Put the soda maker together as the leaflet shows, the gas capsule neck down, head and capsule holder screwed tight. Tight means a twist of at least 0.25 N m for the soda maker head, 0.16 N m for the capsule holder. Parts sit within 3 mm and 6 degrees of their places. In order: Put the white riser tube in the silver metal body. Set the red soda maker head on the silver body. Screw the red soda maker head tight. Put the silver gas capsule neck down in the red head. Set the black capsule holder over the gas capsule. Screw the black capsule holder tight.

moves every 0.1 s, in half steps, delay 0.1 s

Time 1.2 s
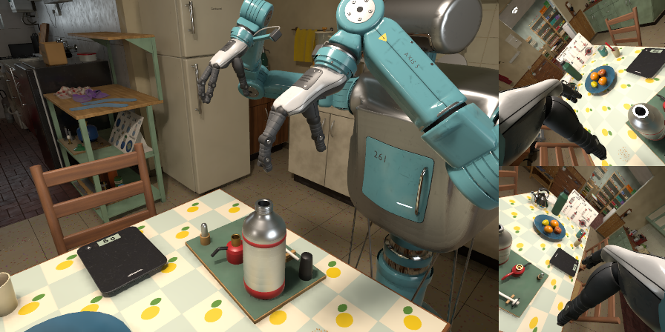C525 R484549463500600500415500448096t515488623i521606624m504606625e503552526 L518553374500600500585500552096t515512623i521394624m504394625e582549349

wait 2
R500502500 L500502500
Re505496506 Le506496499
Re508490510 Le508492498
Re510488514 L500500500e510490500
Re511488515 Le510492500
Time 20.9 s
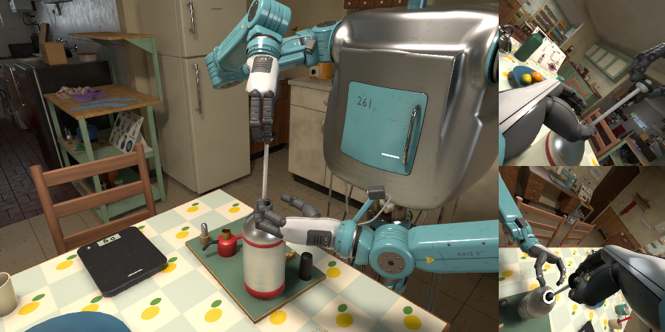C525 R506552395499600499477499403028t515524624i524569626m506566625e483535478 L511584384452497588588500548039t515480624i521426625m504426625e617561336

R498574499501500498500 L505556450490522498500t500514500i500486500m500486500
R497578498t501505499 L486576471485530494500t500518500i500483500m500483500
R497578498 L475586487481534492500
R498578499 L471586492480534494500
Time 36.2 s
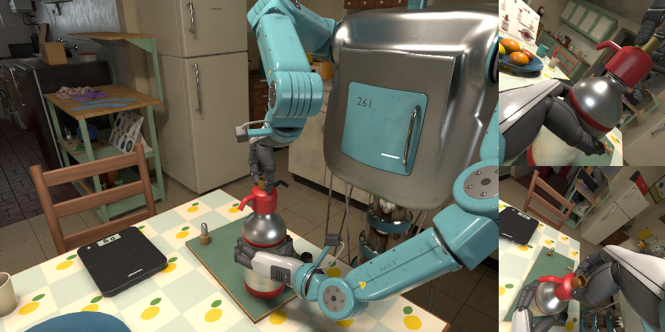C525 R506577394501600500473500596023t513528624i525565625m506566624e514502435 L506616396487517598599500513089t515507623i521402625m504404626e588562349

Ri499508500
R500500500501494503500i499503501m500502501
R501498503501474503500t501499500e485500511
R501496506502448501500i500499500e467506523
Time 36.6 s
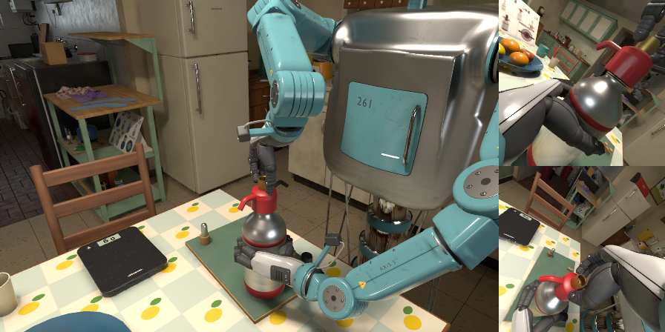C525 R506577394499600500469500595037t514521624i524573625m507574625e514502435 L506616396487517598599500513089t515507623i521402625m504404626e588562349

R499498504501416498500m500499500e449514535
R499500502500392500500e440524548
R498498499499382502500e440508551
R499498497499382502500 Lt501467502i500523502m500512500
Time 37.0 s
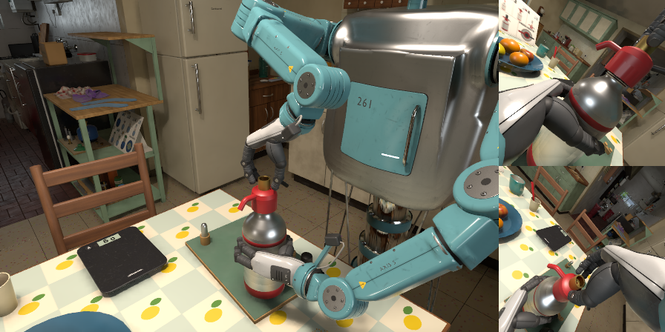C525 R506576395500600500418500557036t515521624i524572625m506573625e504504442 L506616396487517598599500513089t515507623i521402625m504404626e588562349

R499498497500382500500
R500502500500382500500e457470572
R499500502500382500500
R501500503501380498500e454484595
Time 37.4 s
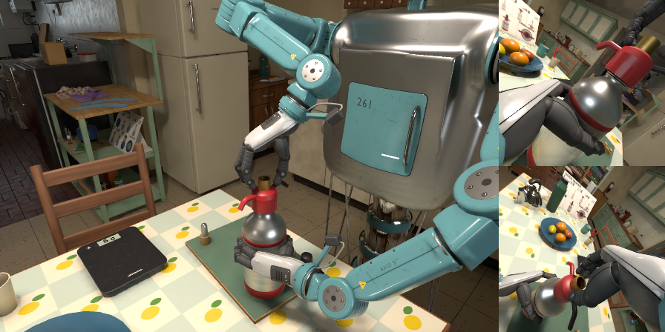C525 R506576394499600500407499463036t515521624i524572625m506572625e492499459 L506616396487517598599500513089t515507623i521402625m504404626e588562349

R499500502501380498500
R499500502500384500500e467500589
R499502502500398500500
R497502501501412498500e492486546
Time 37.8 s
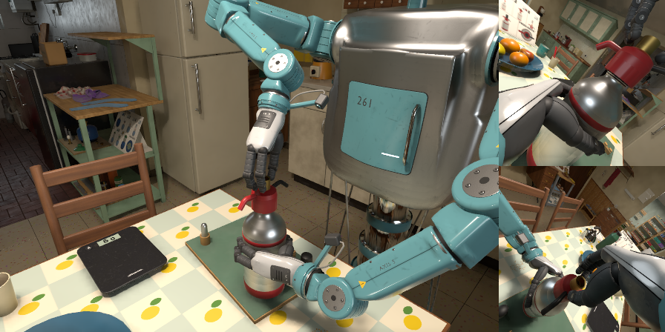C525 R506576395499600501457500410036t515521624i524572625m506572625e486498474 L505616396487517598599500513089t515507623i521402625m504404626e588562350

R497502501501420498500
R497498498499432497500
R495498497498442499500
R497500498499446502500e480556515
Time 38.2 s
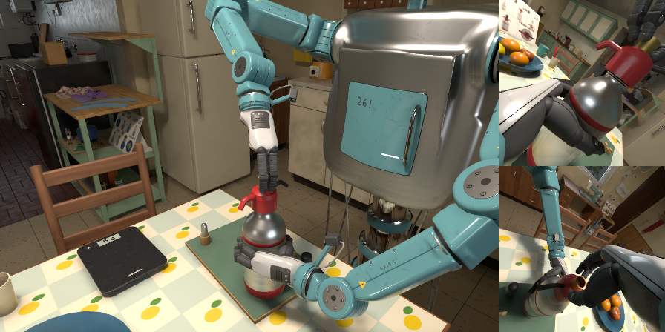C525 R506576395499600501510501401036t515521624i524572625m506572625e485495480 L505616396487517598599500513089t515507623i521402625m504404626e588562349

R498500499500444500500
R496502502501434498500
R500500500500424500500
R500500500500418500500
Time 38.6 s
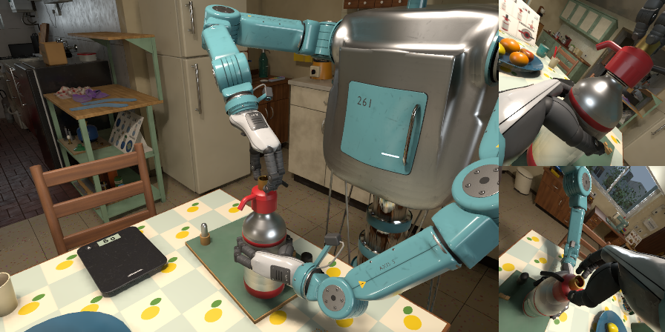C525 R506576395500600501552501415036t515521624i524572625m506572625e482508482 L505616396487517598599500513089t515507623i521402625m504404626e588562350

R500502500500404500500
R500502500500390500500e523536414
R501502498500382500500
R501500498501380503500e551508387
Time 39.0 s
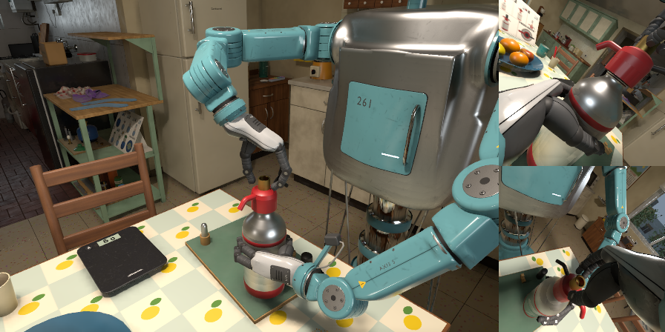C525 R506576395500600500596500471036t515521624i524572625m506572625e484520471 L505616396487517598599500513089t515507623i521402625m504404626e588562350

R501500498501380503500
R501500498502380504500t500502500i500498500m500498500
R500502500502378504500t500507500i500493500m500492500e574492408
R500500500502382504500t500511500i500489500m500488500
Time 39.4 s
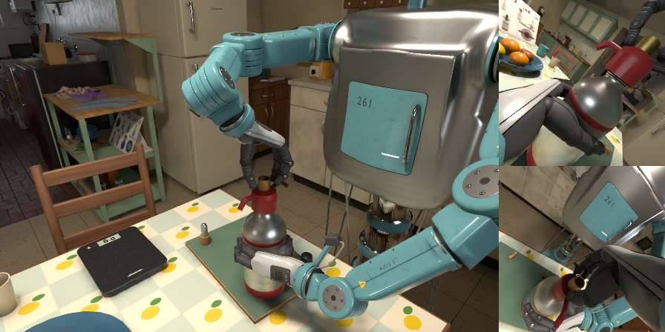C525 R506576395501600499584500554034t515522624i524571625m506571625e496522449 L505616396487517598599500513089t515507623i521402625m504404626e588562350

R498498499501402506500t500503500i500499500m500499500e546480454
R498500499501426506500t501515496i499494498m500494497
R497500501501458503500t502527490i498489496m499490495
R497500501501484503500t504537483i497482493m499483492e505488496
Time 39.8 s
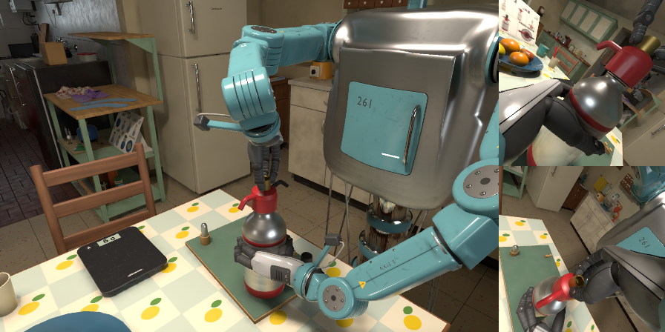C525 R506576395500600500535500594019t516530624i524565625m507564624e506519438 L506616396487517598599500513089t515507623i521402625m504404626e588562350

Rt503531486i498483494m499487495
Rt503525490i498485495m500490496
hold
R498500499499512502500t503530487i497482494m500488495
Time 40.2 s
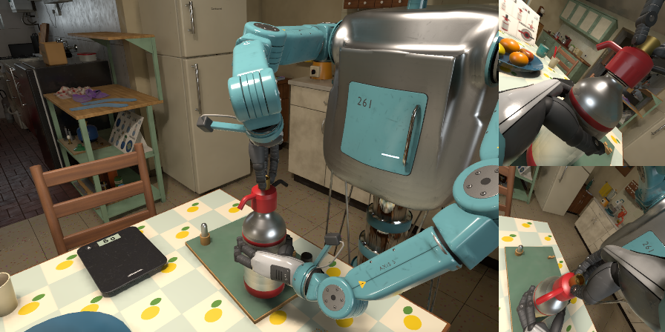C525 R506576395500600500532500595016t516532623i524564625m506561624e506518438 L505616397487517598599500513089t515507623i521402625m504404626e588562349

R498500499499534502500t504534484i497481493m499486494
R499500502500562500500
R498502503500592500500t506533485m499486494
R498502503498612499500t507531486i498483494m500487494
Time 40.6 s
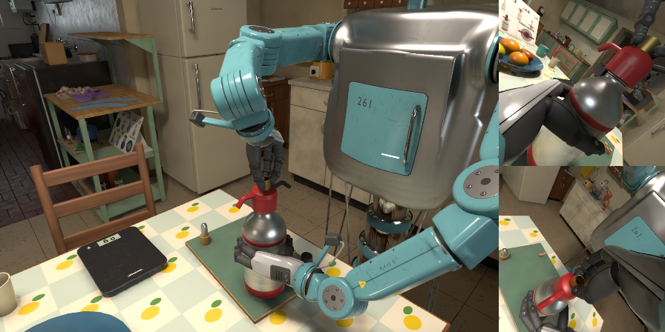C525 R506576395499600500560500580015t513532623i524563625m506561624e504519439 L506616396487517598599500513089t515507623i522402625m504404626e588562349

R498500503498620499500
R498500503498622499500t507530487i497484495m500489495e427504602
R499500502500622500500t507528488i497486495
R501500503498622499500m499490495e445488615
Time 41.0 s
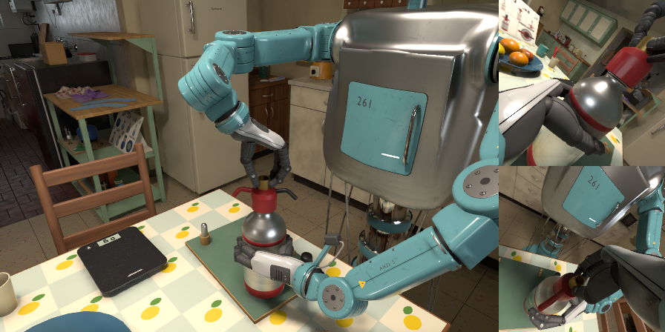C525 R506576395498600500600502495015t513532623i524563625m506561624e488521461 L505616397487517598599500513089t515507623i522402625m504404626e588562350

R501502503498622499500t507526489m499490496
R502500504498612499500t506526490i497486495e472464593
R503500502497596498500t507525490m500491496
R503500502497584498500 Lt502467502i499522502m499513500
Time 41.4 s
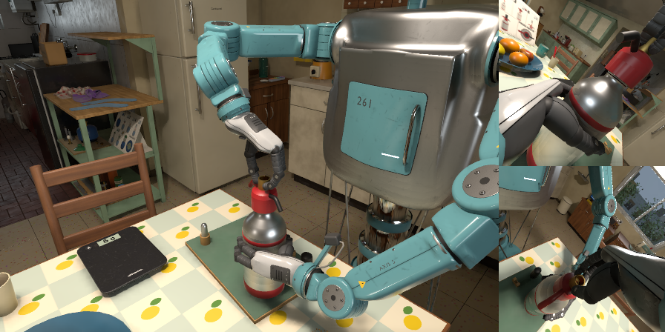C525 R506577395498600501572502430015t514532623i524563625m505561624e482517477 L506616396487517598599500513089t515507623i522402625m504404626e588562350

R503500502498576499500e504430522
R503500502498568499500
R506500502498562499500t506526489i498485495e513442499
R506500502500560500500e503482502
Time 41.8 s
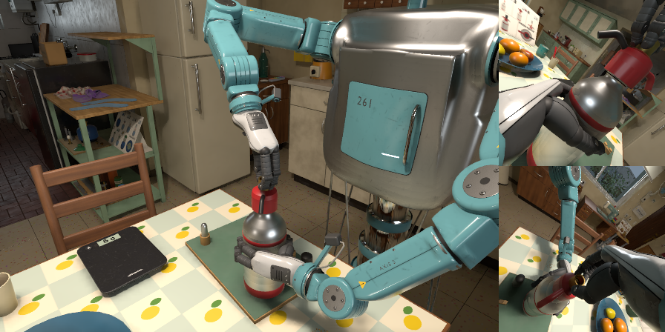C525 R506577395499600500526500403015t515532623i524564625m506561624e482504483 L506616396487517598599500513089t515507623i521402625m503404626e588562350

R506502502501564498500e491530503
R504502501500580500500e487564498 L498500499498500499500
R503502499499596502500
R504502498497608501500
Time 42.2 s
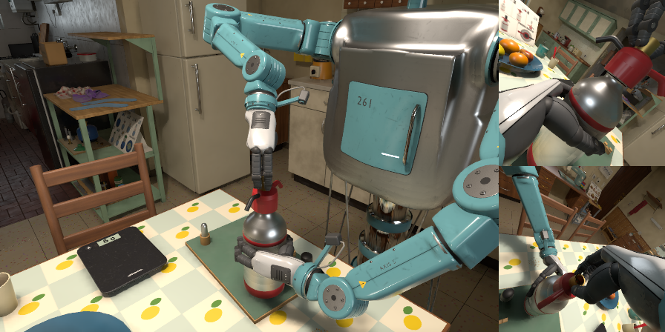C525 R506577396500600501474501404015t514532623i524564625m506562624e482507483 L506616396487517598599500513089t515507623i521402625m503404626e588562350

R505500496497616501500
R505500496500620500500e534508395
R505500496500620500500t507526489i497484494m500490495e548498389
R504500498499620502500
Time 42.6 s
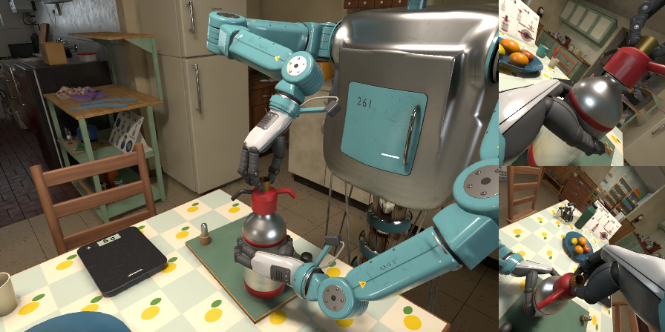C525 R506577395500600500411500455015t514532623i524564625m506562624e485512467 L505616396487517598599500513089t516507623i521402625m503404626e588562349

R504502498501620503500e557500408
R501502498502620501500e563476417
R501500496500620500500
R501500496500622500500t506528488i497483494m499490496
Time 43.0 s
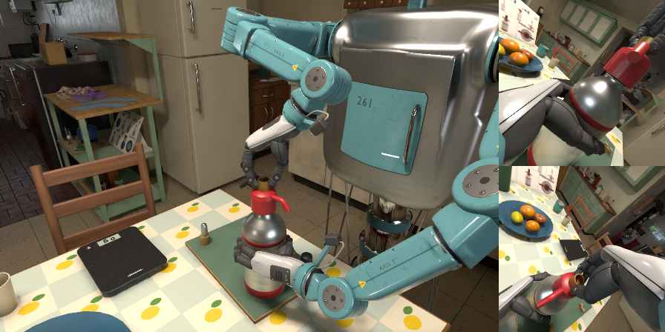C525 R506577395500600500408500540015t515532623i524564625m506561623e497510448 L505616396487517598599500513089t515507623i521402625m503404626e588562350

R501502498502616501500t505523492i497487496m499492497e540528457
R507504500503580499500t502509498i499495499m500497499e547466460 Lt501466502m500513500
R501500498500544500500t500499500i500501500m501500500e549420471
R496500499497526501500t499499500m501502500e533444484
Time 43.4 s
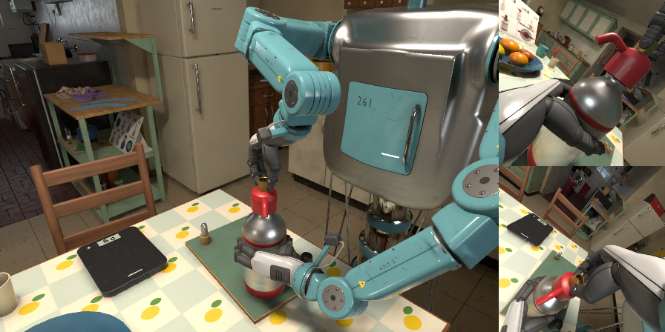C525 R507577395500600501454499589016t516532624i524565625m506561624e506511439 L506616396487517598599500513089t515507623i521402625m503404626e588562350

R497500501499522502500t500498500i500501500m500502500e525474488
R497500501500520500500t500499500i500502500m500502500e522482489 Lt502465501i500523502
R498500499500518500500t501495500i500505500m500505500e526480487
R500500500500512500500t501491500i500507500m500510501
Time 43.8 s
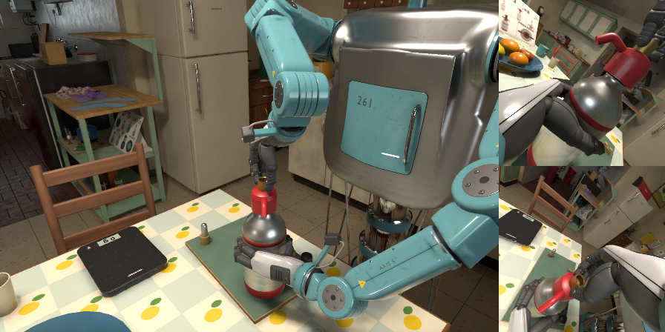C525 R506577395500600500469500595022t515529624i524566625m507564624e512502436 L506616396487517598599500513088t515507623i521402625m503404626e588562350

R500498500i500505500m500508501 L500500500
Rt500496500m500504501 Lt501466501m500514500
R500500500500500500500
R500500500i499500500
R500500500500494500500
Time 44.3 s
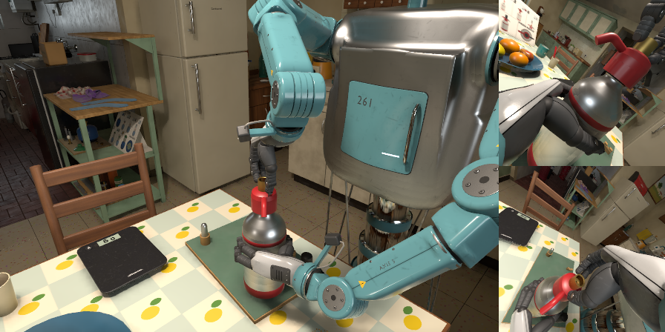C525 R506577395499600500473500596036t516521624i524572625m507572625e514501435 L506616396487517598599500513088t515506624i521402625m504403626e588562350

R497500501500472500500e486500510
R497500501501444498500e468504524
R499500502501412498500e449514535
R500500500500390500500e434526549 Le500498500
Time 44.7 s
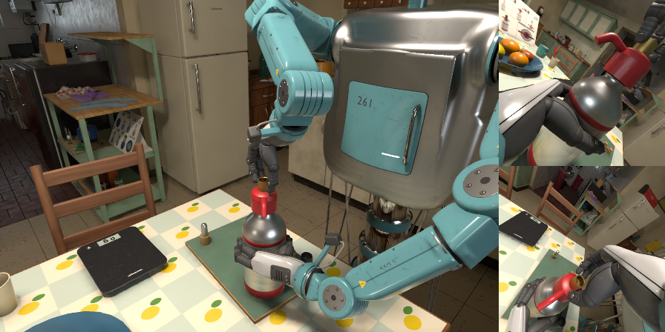C525 R506577395500600500454500589036t516521624i523572625m507572625e511501437 L506616396487517598599500513088t515506624i521402625m504403626e588562349

R498498499497382501500e435514555
R498500499497382501500e443498561
R499498497499382502500
R500500500500382500500
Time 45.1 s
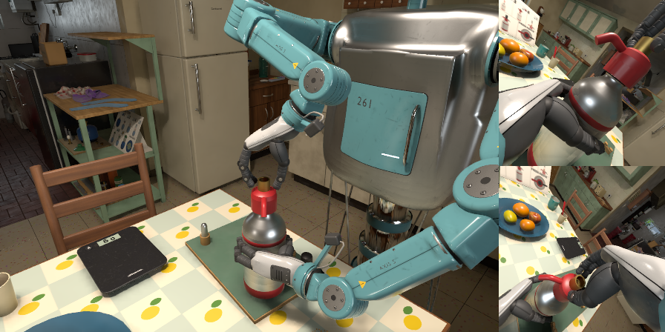C525 R506577395500600500403500526036t515521624i523572625m507572625e499504448 L506616396487518598599500513088t515506624i521402625m504403626e588562349

R500500500500380500500
R499500502500380500500e454490595
R499500502500382500500
R499500502500386500500e470496589
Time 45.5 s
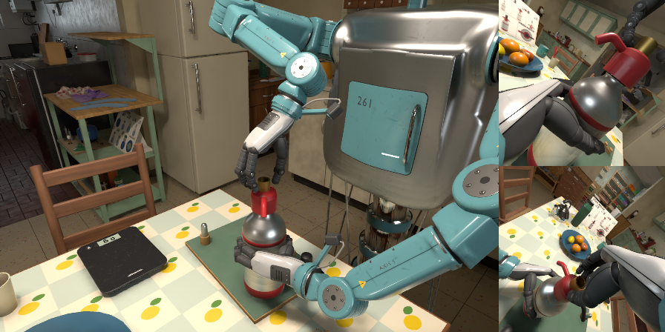C525 R506577395500600500419500442036t515521624i523572625m507572625e489500465 L506616396487517598599500513088t515506624i521402625m504403626e588562350

R497500501500398500500
R497500501499412497500
R497502501499422497500e501482523
R497500498499432497500
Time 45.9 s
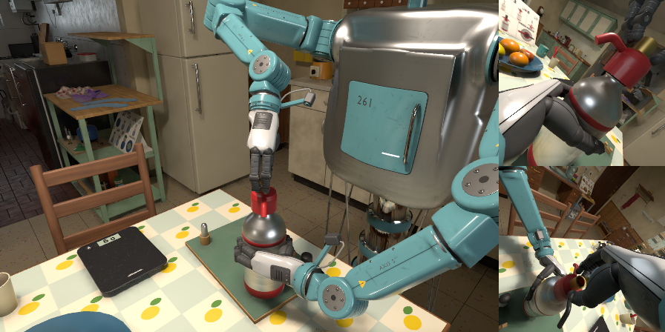C525 R506577395499600501481500402036t515521624i523572625m507572625e484499480 L506616396487517598599500513088t515506624i521402625m504403626e588562350

R498498496500440500500e497510505
R497498498500444500500
R497502501500442500500
R498502499500432500500
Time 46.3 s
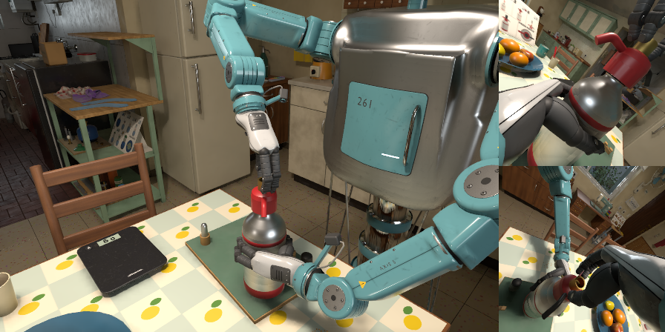C525 R506577395500600501526501404036t515521624i523572625m507572625e483501482 L506616396487517598599500513088t515506624i521402625m504403626e588562349

R500502500500424500500
R500500500500416500500e502558462
R500500500500400500500
R501500498500386500500e528536407
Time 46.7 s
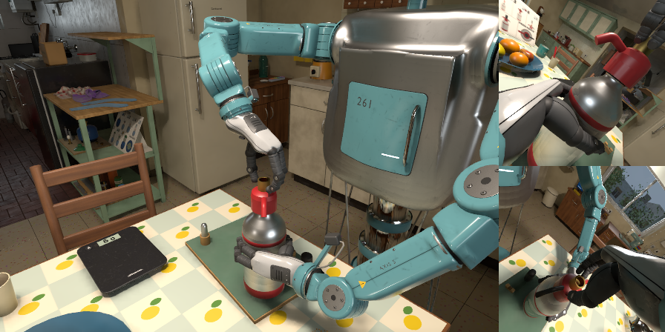C525 R506577395500600501572501430036t515521624i523572625m507572625e481515479 L505616396487518598599500513088t515506624i521402625m504403626e588562349

R501502498500382500500
R501502498499380502500e554510387
R502502501501380503500
R500500500501380503500t500502500i500497500m500497500
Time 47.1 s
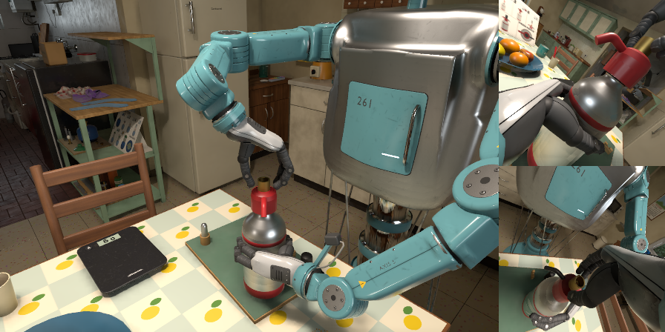C525 R506577395501600499600499507036t515521624i523572625m507572625e489522458 L505616396487517598599500513088t515506624i521402625m504403626e588562349

R500500500501378503500t500508500i500491500m500491500e572492414
R500500500501384506500t500511500i500489500m500489500
R498500499501406506500t500510500i500495500m500495500e543482459
R497500501501432506500t499498500i500495500m500496500
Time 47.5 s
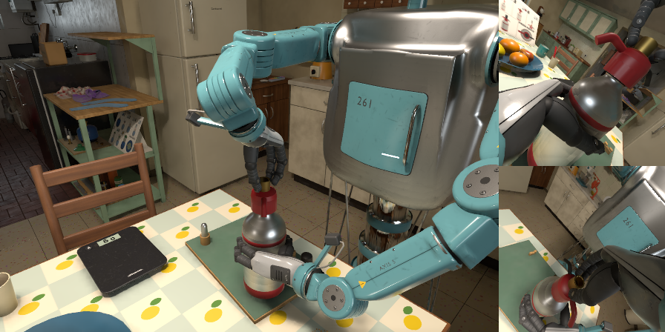C525 R506577395502600499559500580023t516527624i524565625m507565625e503521441 L506616396487517598599500513088t515506624i521402625m504403626e588562349

R497500501502464504500t500509497i499495498m499496498
R498500499501488503500t502523491i498487495m499489495
R498500499t503532487i498485494m499487493
Rt502524491i498488496m500491496
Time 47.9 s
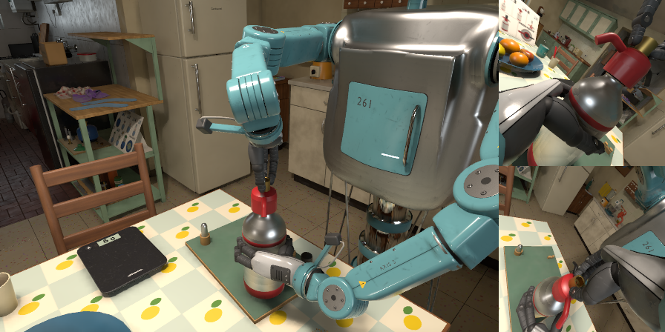C525 R506577395500600500532500595017t516529624i523562625m506561624e506519438 L506616396487517598599500513088t515506624i521402625m504403626e588562349

Rt502525491i498487495m500489495
hold
Ri498486495
R497498501
Rt502527489i497485495m499488495
Rt503530488i497484494m499487494
